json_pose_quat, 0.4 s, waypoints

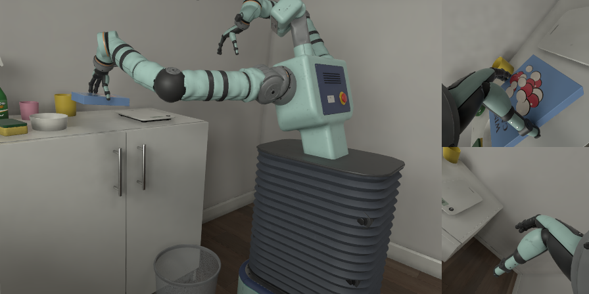R 467 36 1093, 0 0 -100, 100 0 0, 81, tips 13 -10 103, 18 89 104, 3 90 105. L 594 539 901, 1 1 -100, -100 7 -1, 81, tips 13 20 98, 18 -99 98, 3 -98 100. Camera -469 1090 1039, 64 -73 -25, -73 -68 7
{"right": {"position": [0.467, 0.036, 1.093], "rotation": [0.000, -0.708, -0.707, 0.002], "gripper": 0.081, "thumb": [0.013, -0.010, 0.103], "index": [0.018, 0.089, 0.104], "middle": [0.003, 0.090, 0.105]}, "left": {"position": [0.594, 0.539, 0.901], "rotation": [0.008, -0.681, 0.732, -0.002], "gripper": 0.081, "thumb": [0.013, 0.020, 0.098], "index": [0.018, -0.099, 0.098], "middle": [0.003, -0.098, 0.100]}}

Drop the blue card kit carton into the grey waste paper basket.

{"right": {"position": [0.466, 0.035, 1.093], "rotation": [0.001, -0.708, -0.706, 0.001]}, "left": {"position": [0.492, 0.539, 0.901], "rotation": [-0.003, -0.665, 0.747, 0.000], "thumb": [0.014, -0.005, 0.105], "index": [0.017, -0.079, 0.104], "middle": [0.003, -0.088, 0.102]}}
